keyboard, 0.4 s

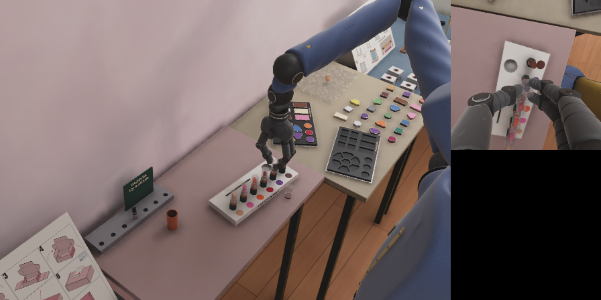R 210 1108 1205, 4 100 -5, 84 -6 -54, 8, tips 0 -16 176, 15 14 178, -15 15 178. Camera 1211, 3 66 75, 100 -4 0

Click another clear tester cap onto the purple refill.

> f2 w1 e17 x8
